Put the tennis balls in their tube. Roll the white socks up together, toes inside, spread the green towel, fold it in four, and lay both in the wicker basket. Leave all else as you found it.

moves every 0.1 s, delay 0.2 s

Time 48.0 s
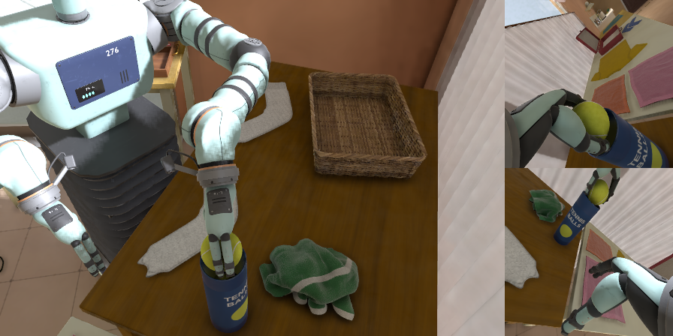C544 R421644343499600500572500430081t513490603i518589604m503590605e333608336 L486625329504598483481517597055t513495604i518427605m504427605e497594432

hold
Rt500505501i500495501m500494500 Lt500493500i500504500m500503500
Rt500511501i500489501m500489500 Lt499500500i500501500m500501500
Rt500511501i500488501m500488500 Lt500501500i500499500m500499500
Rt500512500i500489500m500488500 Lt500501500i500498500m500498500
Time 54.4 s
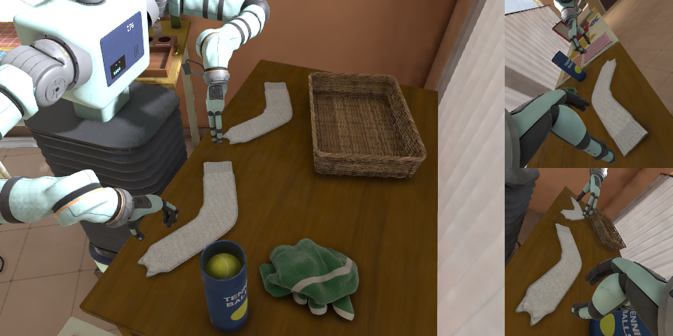C544 R450645357500600500577500564044t512511604i518567605m503568605e361604347 L475645437500600500489500599081t513507604i518414605m504414606e501605529

R491522503t500503500i500498500m500499500 L498522501i500510500m500511500
R491526504t500498500i500501500m500499500 L498526501t500491500i500510500m500511500
R491528504t500495501 L498529502t500496500i500511500m500511500
R490528504 L498529502t500495500m500505500
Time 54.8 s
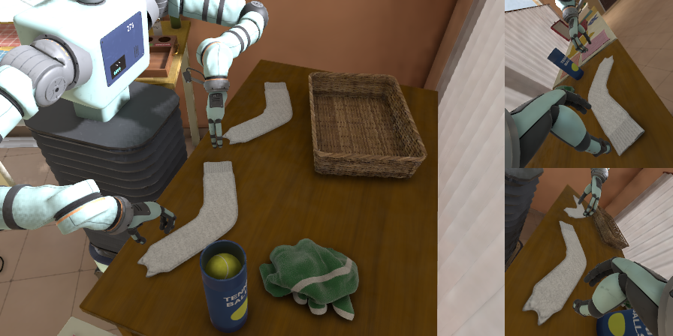C544 R447652358500600500577500564034t513518604i518563605m504566605e359609349 L475653437500600500489500599060t513496605i518423606m504424606e500611529

R490527504 L498528501i500503500m500504500
R493524503 L498524501t500496500i500502500
R495522503 L499521502t500499500i500502500
R497518502 L499518501500499500500t500491499i500508499m500504499
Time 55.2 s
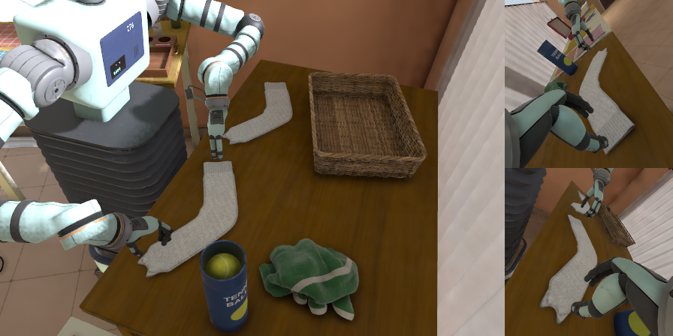C544 R444665359500600500577500564040t513513605i518566605m504566605e355617352 L474666437500600500489500599045t513490605i518433606m504432606e497620530

R498515501 L500515501t500498500i500502500m500502500
R498514501 L499514501i500498500m499500500
R499513501 L499513501m500498500
R499512502 L499511501t500502500
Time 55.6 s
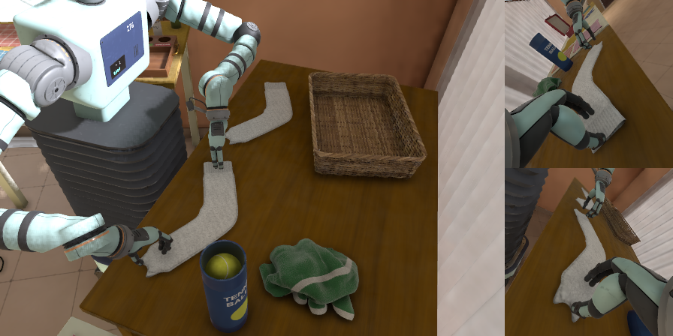C544 R442674359500600500577500564040t513513605i518566605m504566605e355622354 L474675437500600500489500599035t513484604i518438605m504436605e494626531

R499509501 L499509501
R499505501 L500505501
hold
Rm500501501 L500504501
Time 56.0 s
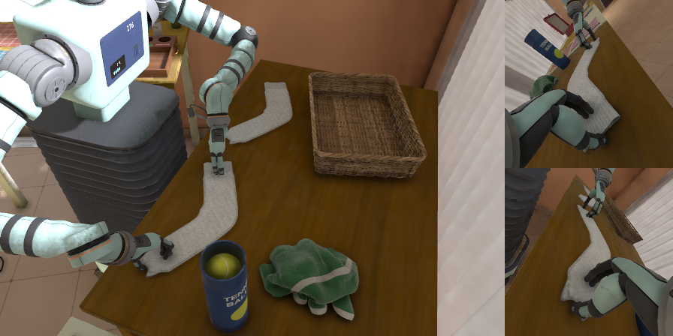C544 R442679360501600500577499564040t513513605i518565605m503565604e355626356 L474680437500600499489501599040t513487605i518435605m503435605e493629531

Ri501501501
Li500499500
Rt500505500i500497501m500497501 Lt500496500i500503500m500503501
R500504500t500506500i500496501m500496501 L500504500t500495500i500505500m500504501
R500504501i500495500
Rt500505500i500495500m500495500 L500503500t500495500i500505500m500505500
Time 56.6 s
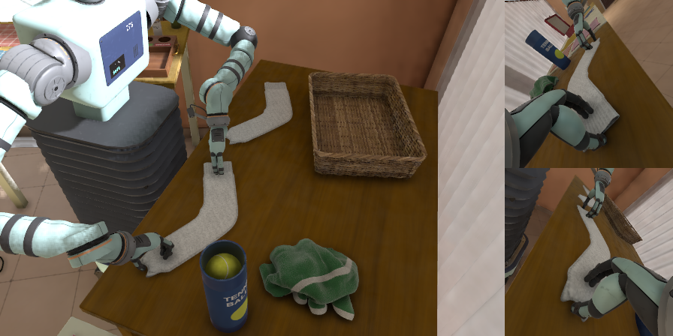C544 R442679360501600500577499564039t513513605i517564605m503565605e355626356 L474680437500600499489501599040t513487604i518435605m503435605e493629531

R499504500t500505500i500494500m500495500 L500503500t500495500i500505500m500505500
R499504500t500505500 L500503500
R499504500t500505500i500499500m500495500 L500503500t500495500i500505500m500504500
R499504500t500505500m500495500 L500503500t500495500i500505500m500504500
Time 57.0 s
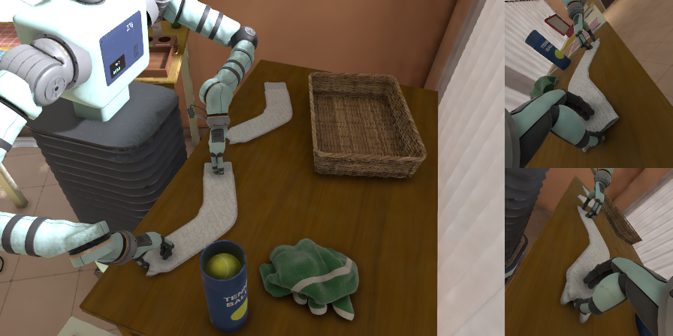C544 R443679360501600501577499564028t513519605i517561605m503560605e356626356 L474680437500600499489501599031t513483605i518439605m503440605e493629531

R499503500t500505500i500501500m500495500 L500503500t500494500i500505500m500504501
R499503500t500505500m500495500 L500503500t500494500i500505500m500504501
Rt500506499m500498500 L500502500t500495500i500505500m500505500
R500503501t500506499m500501500 Lt500495500i500506500m500505500
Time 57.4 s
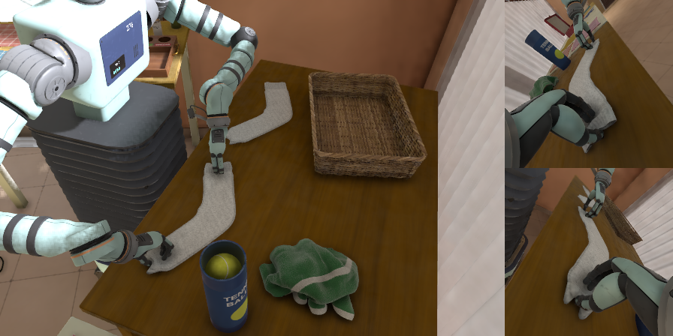C544 R443679360501600500577499564020t513525605i517559605m504556605e356626355 L474679436500600499489501599023t513478605i518442605m503444605e493629530

R500502501 L500502501t500495500i500506500m500505500
R500502501t500503500 L500502500t500494500i500506500m500505500
Rt500503501 L500502500t500494500i500506500m500505500
R500501501 Lt500494500i500506500m500505500
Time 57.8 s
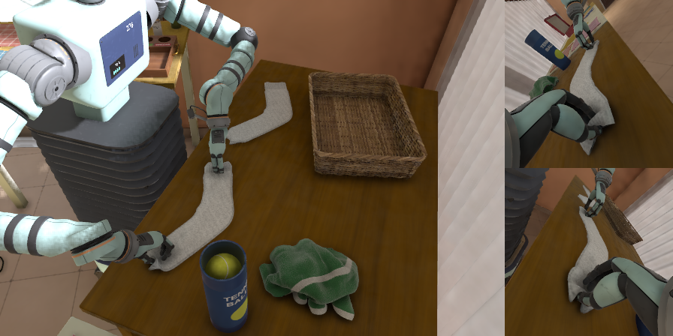C544 R443679361501600500577499564013t513531604i517558605m504555605e356626355 L474679435500600499489501599012t513472605i518447606m503449605e493629530

Rt499504500 L500502501t500494500i500507500m500505500
Rt499506500 L500502501t500493499i500502499m500505500
Rt499507499 Lt500491499m500506500
Rt500507498i501500500 Lt500494498i500502499m500503499
